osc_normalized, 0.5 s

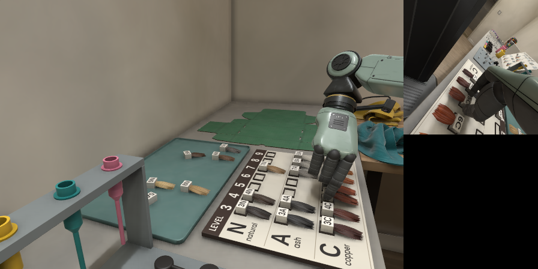R 186 227 843, 5 14 -99, -96 29 0, 11, tips 20 36 148, 21 77 150, 8 55 75, -14 51 68. Base. Camera -369 423 1149, 94 12 -32, 12 -99 -3

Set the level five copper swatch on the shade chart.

[-0.003, 0.000, -0.048, 0.000, 0.000, 0.000, 0.84, -0.010, -0.098, 0.026, -0.012, 0.097, 0.031, 0.000, 0.000, 0.000, 0.000, 0.000, 0.000, 0.000, 0.000, 0.000]
